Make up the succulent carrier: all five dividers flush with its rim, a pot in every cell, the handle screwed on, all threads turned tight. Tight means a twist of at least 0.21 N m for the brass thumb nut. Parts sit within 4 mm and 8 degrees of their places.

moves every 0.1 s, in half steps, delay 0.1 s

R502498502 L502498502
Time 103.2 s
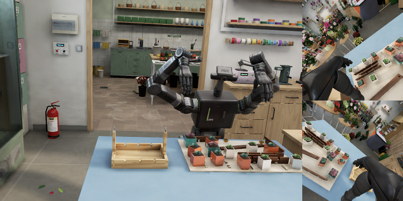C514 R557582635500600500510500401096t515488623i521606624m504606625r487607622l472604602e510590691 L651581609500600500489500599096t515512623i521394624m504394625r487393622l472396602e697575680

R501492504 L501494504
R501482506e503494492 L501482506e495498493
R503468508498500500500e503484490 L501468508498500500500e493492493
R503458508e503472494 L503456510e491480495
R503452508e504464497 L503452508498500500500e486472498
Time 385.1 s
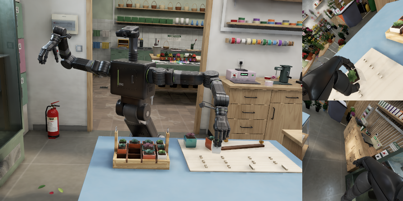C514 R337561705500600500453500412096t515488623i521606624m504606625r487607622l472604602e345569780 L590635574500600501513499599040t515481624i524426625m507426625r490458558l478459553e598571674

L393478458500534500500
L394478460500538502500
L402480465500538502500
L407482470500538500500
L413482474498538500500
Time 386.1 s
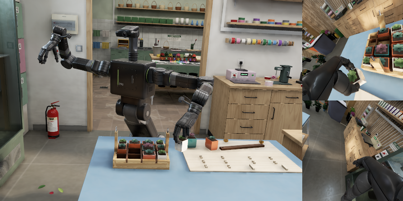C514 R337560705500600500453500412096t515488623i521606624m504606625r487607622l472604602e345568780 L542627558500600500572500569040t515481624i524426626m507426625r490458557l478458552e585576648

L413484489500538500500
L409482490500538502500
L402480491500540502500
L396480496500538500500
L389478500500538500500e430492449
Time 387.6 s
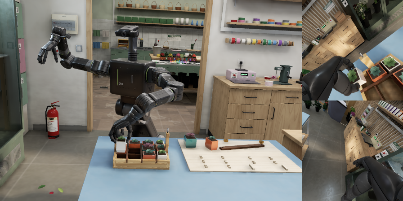C514 R337561705500600500453500412096t515488623i521606624m504606625r487607622l472604602e346568781 L472631554499600500600501505040t515481624i524426626m507426625r490458557l478458552e538580617

L504516501
L502504500
hold
hold
L502498502
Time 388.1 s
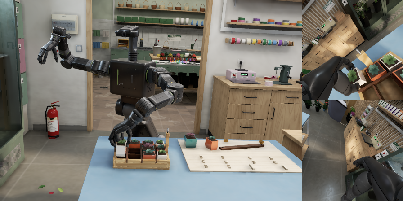C514 R337561705500600500453500412096t515488623i521606624m504606625r487607622l472604602e346568781 L472635554499600500600501505040t515481624i524426626m507426625r490458557l478458552e538583617

hold
hold
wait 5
L506496503
hold
hold
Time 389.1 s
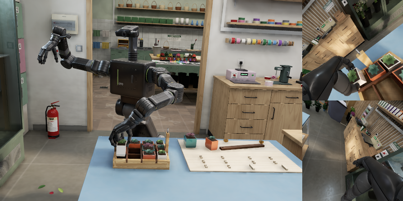C514 R337561705500600500453500412096t515488623i521606624m504606625r487607622l472604602e346568781 L472635555499600500600501505040t515481624i524426626m507426625r490458557l478458552e538583617

hold
L502500500
L502502502502500498500
L503504504
L503506504
L504508503
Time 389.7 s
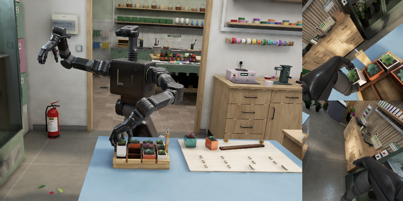C514 R337561705500600500453500412096t515488623i521606624m504606625r487607622l472604602e346568781 L473636555500600501600500505040t515481624i524426626m507426625r490458557l478458552e538583617

L502508502
L502508500
L502510500
L502510500
L500510502
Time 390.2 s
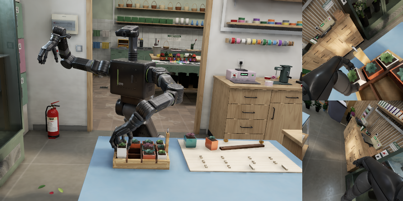C514 R337561705500600500453500412096t515488623i521606624m504606625r487607622l472604602e346568781 L473639555500600501600500505040t515481624i524426626m507426625r490458557l478458552e538584617

L500510502
L502510500
L502508500
L502508500
L502510502
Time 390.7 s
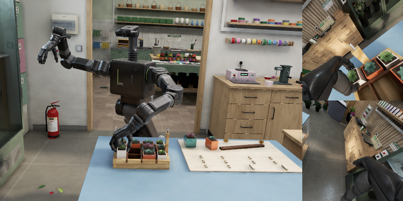C514 R337561705500600500453500412096t515488623i521606624m504606625r487607622l472604602e346568781 L473642555500600501600500505040t515481624i524426626m507426625r490458557l478458552e538586617

L502510502
L502510500
L502510500
L502510500
L502510500
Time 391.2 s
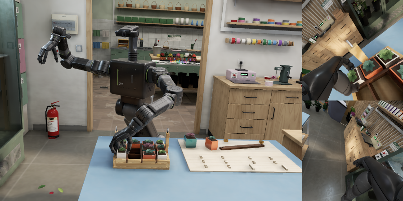C514 R337561705500600500453500412096t515488623i521606624m504606625r487607622l472604602e346568781 L473645555500600501600500505040t515481624i524426626m507426625r490458557l478458552e537587618

L502508500
L502504502
hold
hold
Lt501494499i500504499m499503499
L502500500t500497500i500502500m500501500
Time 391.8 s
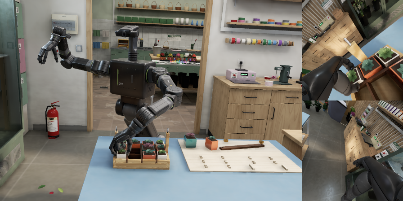C514 R337561705500600500453500412096t515488623i521606624m504606625r487607622l472604602e346568781 L473647555500600501600500505040t515481624i524426626m507426625r490458557l478458552e537588618

Lt500501500i500499500m500499500
L502496500t500501500
L502480500t500502500i500498500m500498500
L506456503t500502500i500497500m500497500
L516430514500498500500t500503500i500497500m500497500e542460505
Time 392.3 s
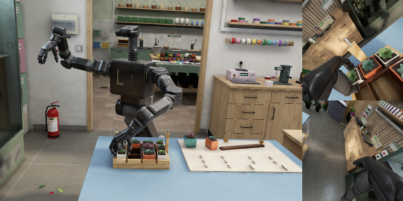C514 R337561705500600500453500412096t515488623i521606624m504606625r487607622l472604602e346568781 L473646555500600501600500505044t515483624i524425626m506424625r490458557l478458552e537588618

L532416530500494500500t500502500i500497500r500501502l500500502
L554424549500486500500t500506500i500493500m500494500r500501504l501502505
L572444566500476498500t500510500i500489500m500489500
L583468575500468498500r501502504l500500503
L583484577502466498500r500502503l500500502
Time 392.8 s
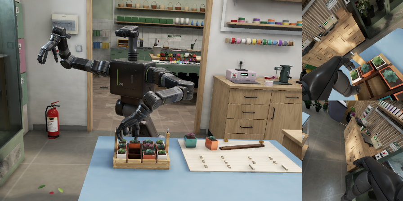C514 R337561705500600500453500412096t515488623i521606624m504606625r487607622l472604602e346568781 L482629564501600500599499515058t514490624i524416626m507417625r490459561l479460556e556579623

L575496572502464498500r500501503l500501502
L566500565502462498500l501501502
L559502558502460498500
L554502551502460498500r500499501
L552502549502460498500r500499501
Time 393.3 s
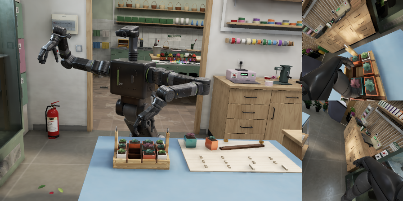C514 R337561705500600500453500412096t515488623i521606624m504606625r487607622l472604602e346568781 L501627582502600501589498546069t514495624i524411626m507411625r490461565l479461559e580576642

L549502545502462498500
L547502542502462498500r500500501
L547502540502460498500
L547502538502460498500
L549500539504460499500
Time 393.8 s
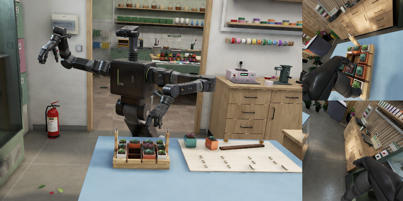C514 R337561705500600500453500412096t515488623i521606624m504606625r487607622l472604602e346568781 L513628594503600503568496573069t514495624i524411626m507411625r490460566l479461559e591574657

L549500539504460499500
L552502537502460498500e525500556
L556502538502460498500e521500559
L558502538504462499500e520500561
L568504539504462499500e519498571
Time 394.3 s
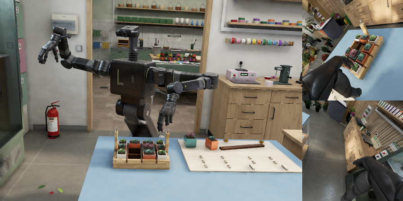C514 R337561705500600500453500412096t515488623i521606624m504606625r487607622l472604602e346568781 L526628605502600505538494592069t514495624i524411626m507411625r490460566l479461559e598573672

L574502538502462498500
L586504535502462498500
L599504531504462499500
L608506520504466499500e506494592
L607512512502472498500e500498579
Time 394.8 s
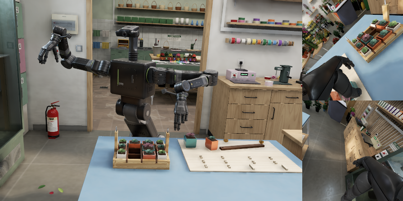C514 R337561705500600500453500412096t515488623i521606624m504606625r487607622l472604602e346568781 L547629615500600508505492600069t514495624i524411626m507411625r490460566l479461559e601571693

L584524505502482500500
L556532501502490500500
L526530499
L508522497500498498500
L500512498
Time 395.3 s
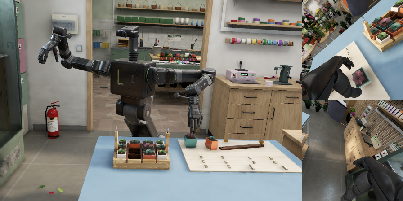C514 R337561705500600500453500412096t515488623i521606624m504606625r487607622l472604602e345568780 L565635618499600510490490599069t514495624i524411626m507411625r490460566l479461559e601571705

hold
hold
hold
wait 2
L495500495
hold
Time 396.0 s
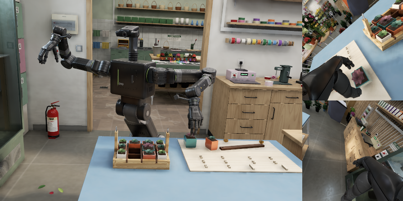C514 R337561705500600500453500412096t515488623i521606624m504606625r487607622l472604602e345568780 L566637618499600510489490599069t514495624i524411626m507411625r490460566l479461559e601571705

L497500496
hold
hold
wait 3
L498510498
L498524498
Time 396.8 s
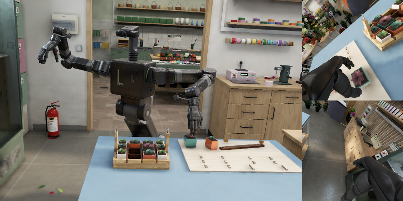C514 R337561705500600500453500412096t515488623i521606624m504606625r487607622l472604602e345568780 L565637617499600510489490599069t514495624i524411626m507411625r490460566l479461559e601571704

L500534498
L500538498e501512494
L500534498
L500526498t501497500i500501500m500503500
L500516498t501495500i500503500m500505500
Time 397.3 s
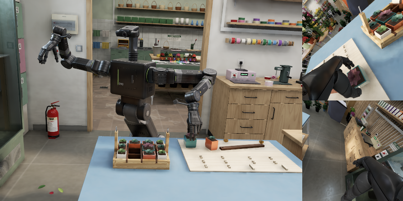C514 R337561705500600500453500412096t515488623i521606624m504606625r487607622l472604602e345568780 L565645617499600510489490599069t514495624i524411626m507411625r490460566l479461559e601573702

L498510498i500504500m500505500
Lt500495500m500505500
Lt500495500i500504500m500505500
Li500504500m500505500
Lt500501500i500504500m500499500
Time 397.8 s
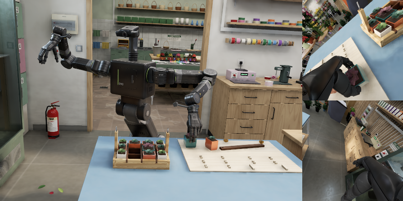C514 R337561705500600500453500412096t515488623i521606624m504606625r487607622l472604602e345568780 L565648617499600510489490599058t515490624i524416626m506417625r490460566l479461559e601573701

Lt499500500i500500499m500501500
Lt500495500i500501500m500502500r500500499
Lt500489499i500503499m500505499r500500497l500500498
Lt501488499i499504500m500505499
Li499505500m500506499r500500497l501500497
L498490498i499506500r500500497
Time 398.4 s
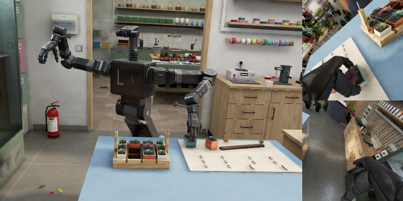C514 R337561705500600500453500412096t515488623i521606624m504606625r487607622l472604602e345568780 L565648617499600510489490599056t515489624i524417625m507418625r490460563l479461557e601573701

L496472497m500507499r500500497l501499498
L478456495r500500497l500500498
L447448489
L417450483500502502500i500505500r500499497l500500498
L400458477e496512421
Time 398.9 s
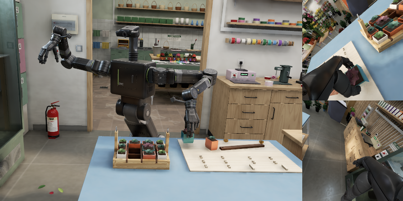C514 R338561706500600500453500412096t515488623i521606624m504606625r487607622l472604602e345568780 L559639616499600510489490599056t515489624i523418625m507418625r490460560l479460554e601572699

L396466476500502500500e488518404
L394470474t500489499r500499498l500499498
L397472472500502500500
L397468466
L401468459500504500500r499499499l500499499
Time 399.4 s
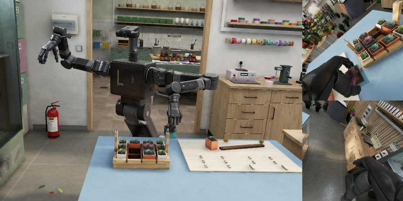C514 R337561705500600500453500412096t515488623i521606624m504606625r487607622l472604602e345569780 L533631609499600509491491599056t515489624i524418626m507418625r491459557l478459552e599575675

L402468451
L409470444500504500500
L414470436e432488402
L418470431500502502500
L421470425500502502500
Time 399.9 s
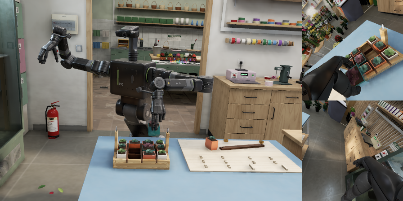C514 R337561705500600500453500412096t515488623i521606624m504606625r487607622l472604602e345568780 L509623595499600509493491599056t515489624i524418626m507418625r490458556l478458551e584574646

L426480422500502500500
L426490420
L433514425498502500500e426498448
L446544438e440508462
L465562457e461516477
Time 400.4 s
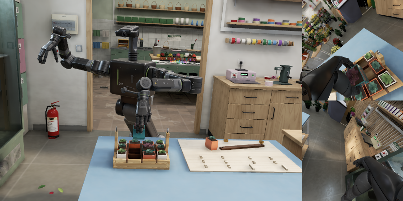C514 R337561705500600500453500412096t515488623i521606624m504606625r487607622l472604602e346568781 L491623575499600510495490599056t515489624i524418626m507418625r490458556l478458551e565572628

L484562480
L497548494
L502532500
L502516500
L502504500
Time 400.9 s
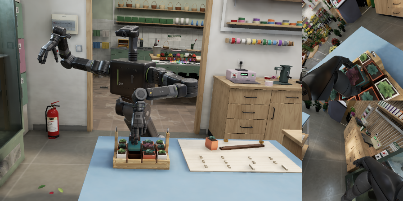C514 R337561705500600500453500412096t515488623i521606624m504606625r487607622l472604602e346568781 L487635571499600509495491599056t515489624i524418626m507418625r490458556l478458551e559576624

hold
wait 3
L502498502
L504496503
hold
hold
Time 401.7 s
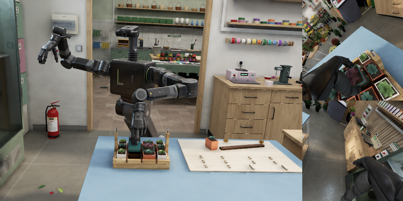C514 R337561705500600500453500412096t515488623i521606624m504606625r487607622l472604602e346568781 L488636571499600509495491599056t515489624i524418626m507418625r490458556l478458551e559577625

hold
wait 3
L500500500502500500500
L500502498
L501504496504500501500
L501504496504500501500
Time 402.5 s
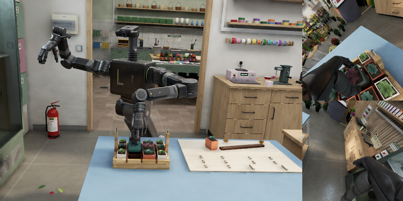C514 R337561705500600500453500412096t515488623i521606624m504606625r487607622l472604602e346568781 L488636571499599510495490599056t515489624i524418626m507418625r490458556l478458551e559577625

L500506498
L500508500
L502510500
L502510500
L502510502
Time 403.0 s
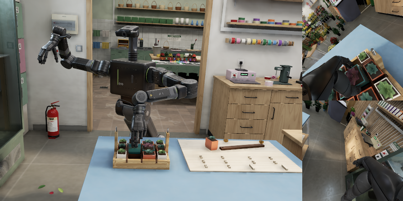C514 R337561705500600500453500412096t515488623i521606624m504606625r487607622l472604602e346568781 L488639570499599512495488599056t515489624i524418626m507418625r490458556l478458551e558578624

L502510502
L500510500
L500510500
L500508500
L502508500
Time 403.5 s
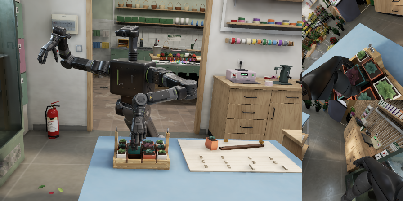C514 R337561705500600500453500412096t515488623i521606624m504606625r487607622l472604602e346568781 L488642571499599512495488599056t515489624i524418626m507418625r490458556l478458551e558579624

L502508500
L502510502
L500510502
L500510500
L500508500
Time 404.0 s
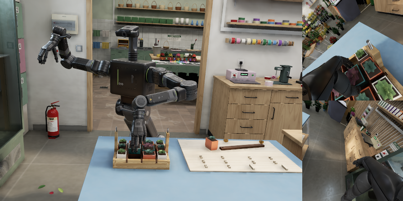C514 R337561705500600500453500412096t515488623i521606624m504606625r487607622l472604602e346568781 L488645571499599512495488599056t515489624i524418626m507418625r490458556l478458551e558580624

L502508500
L502506500
L502504502
hold
hold
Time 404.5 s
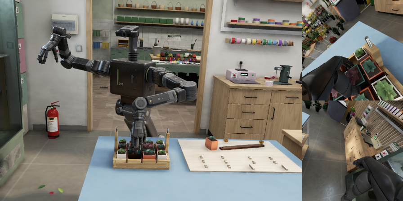C514 R337561705500600500453500412096t515488623i521606624m504606625r487607622l472604602e346568781 L488647571499599511495488599056t515489624i524418626m507418625r490458556l478458551e558581624

hold
L500500498t501492500i500504500m499505500r500499500
L501500496t500497500i500501500m500502500
Lt500501500i500499500m500499500r500501500
L502496498i500498500m500498500r500501500
L502480500t500501500i500498500m500497500
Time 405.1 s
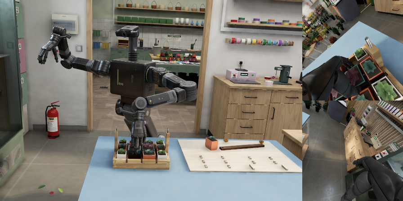C514 R337561705500600500453500412096t515488623i521606624m504606625r487607622l472604602e346568781 L488647570499599512495488599058t515490624i524417626m506417626r490458556l478458551e557581624

L506456503t500502500i500497500m500497500e510478503
L519430511t500503500i500497500m500497500
L535416523500504500500t500496500i500502500m500504500r500501510l501503509
L559426542502510500500i500502500m500502500
L580446555502518500500t500491500i500504500m500504499r500500506l501501505
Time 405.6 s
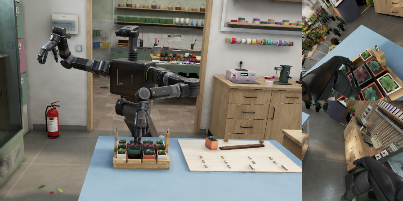C514 R337561705500600500453500412096t515488623i521606624m504606625r487607622l472604602e346568781 L492633574499599511497489599060t515490624i524415626m506416626r490460561l479461555e562576627

L593470563502522500500t500498500m500502500r500500503l500500502
L598488565500526500500t500498500i500501500m500503500r500500501
L598498565500532500500t500502500i500502500m500501500
L595502563502536500500
L592504554502540498500
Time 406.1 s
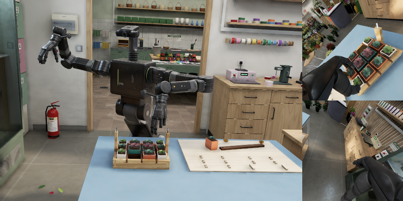C514 R337561705500600500453500412096t515488623i521606624m504606625r487607622l472604602e346568781 L516627590502599511520489597052t515486624i524418626m506419625r490460566l479461559e585574648

L585504545500540498500e556502600
L582504539500540500500e542506596
L582502535500540500500
L583502529500540500500
L585504525502542498500
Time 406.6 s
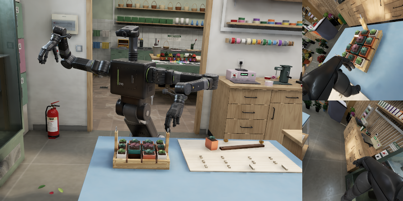C514 R337561705500600500453500412096t515488623i521606624m504606625r487607622l472604602e346568781 L538628602506599510552489585053t515487624i524419626m506419625r490460566l479461559e598575674

L586504521502542498500
L590504520500540498500e508512549
L601504517500540500500e506516545
L607504516500538500500e504514535
L613504513500536498500e501512520
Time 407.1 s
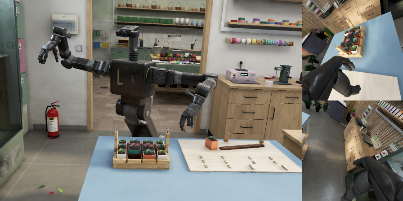C514 R337561705500600500453500412096t515488623i521606624m504606625r487607622l472604602e346568781 L562629608509599508578488562053t515487624i524419626m506419625r490460566l479461559e601577689

L616506511500532498500
L614508509500526498500
L606512508500522498500
L582522507500516498500
L554532503
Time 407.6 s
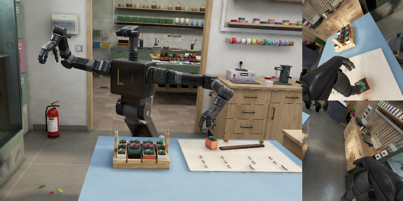C514 R338561705500600500453500412096t515488623i521606624m504606625r487607622l472604602e346568781 L590632612511599505590488542053t515487624i524419626m506419625r490460566l479461559e601579692

L526530501500504498500
L508522499
L498512500
hold
hold
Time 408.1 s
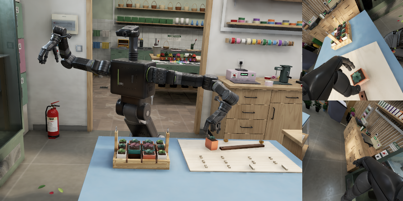C514 R338561705500600500453500412096t515488623i521606624m504606625r487607622l472604602e346568781 L595638613511599505591488539053t515487624i524419626m506419625r490460566l479461559e601579691

L498498498
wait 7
L496498497
L494498497
hold
hold
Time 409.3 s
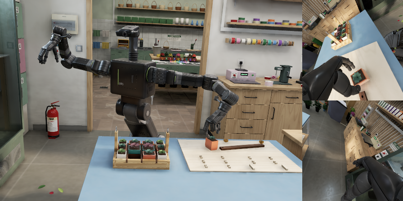C514 R338561705500600500453500412096t515488623i521606624m504606625r487607622l472604602e346568781 L595638612512599505591487539053t515487624i524419626m506419625r490460566l479461559e601579691

hold
L498516498
L499532496500500502500
L499538496
L499536496t500497500i500503500m500503500
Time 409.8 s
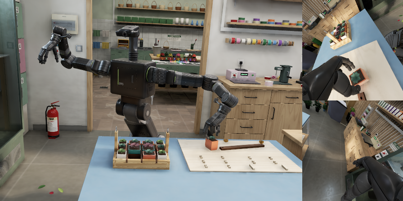C514 R337561705500600500453500412096t515488623i521606624m504606625r487607622l472604602e346568781 L595642612511599505591488539053t515487624i524419626m506419625r490460566l479461559e601580690

L498528498t500495500i500505500m500505500
L498518500i500505500
Lt500496500i500506500m500505500
Lt500501500i500506500m500505500
Li500503500m500505500
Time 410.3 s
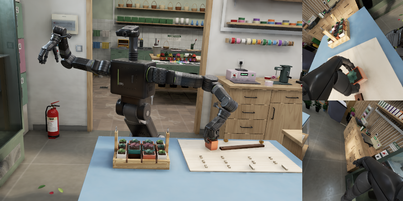C514 R338561705500600500453500412096t515488623i521606624m504606625r487607622l472604602e346568781 L595647612511599505591488539043t515483624i524425626m506425625r490460566l479461559e601581689

L500500498t500498500m500500499
Lt501492499i499502499m500500499r500500499l500500499
Lt501490499i499503499r500500497l501500497
Li500504499m500503500
Lr500500497
